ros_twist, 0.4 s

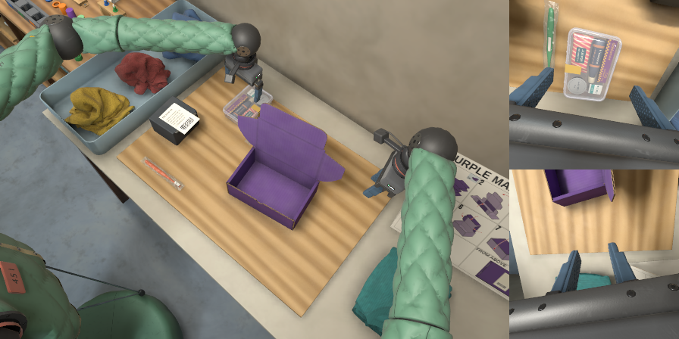R 864 -371 263, -16 28 -95, 97 24 -10, 40. L 910 150 155, -1 8 -100, -7 99 8, 110. Base. Camera 376 -477 1108, 32 35 -88, 72 -69 -1

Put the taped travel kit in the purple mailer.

right_twist: {linear: {x: 0.000, y: 0.000, z: 0.000}, angular: {x: 0.00, y: 0.00, z: 0.00}}
right_gripper: {position: 0.040}
left_twist: {linear: {x: 0.031, y: -0.006, z: -0.081}, angular: {x: 0.17, y: 0.01, z: 0.04}}
left_gripper: {position: 0.110}
cmd_vel: {linear: {x: 0.000, y: 0.000}, angular: {z: 0.000}}
